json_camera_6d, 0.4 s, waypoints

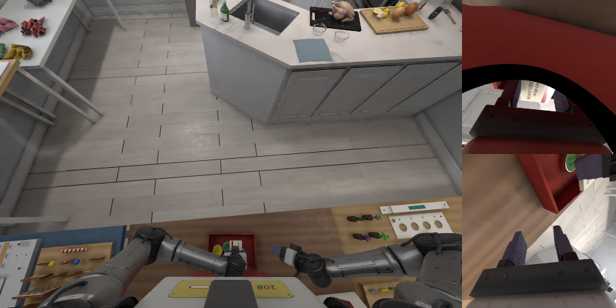R 218 429 686, -47 15 87, -81 -46 -36, 49. L 23 466 723, 6 26 96, -100 3 6, 57. Base. Head 0 69. Camera 956, 0 -36 -93
{"right": {"position": [0.218, 0.429, 0.686], "rotation": [-0.347, 0.875, -0.339, -0.813, -0.460, -0.356], "gripper": 0.049}, "left": {"position": [0.023, 0.466, 0.723], "rotation": [0.010, 0.964, -0.265, -0.998, 0.026, 0.057], "gripper": 0.057}, "base": [0.000, 0.000, 0.000], "head": [0.002, 1.199]}

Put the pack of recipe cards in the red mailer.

{"right": {"position": [0.218, 0.429, 0.686], "rotation": [-0.347, 0.875, -0.339, -0.813, -0.461, -0.357], "gripper": 0.049}, "left": {"position": [0.059, 0.491, 0.783], "rotation": [0.001, 0.964, -0.265, -0.998, 0.018, 0.064], "gripper": 0.051}, "base": [0.000, 0.000, 0.000], "head": [0.003, 1.198]}
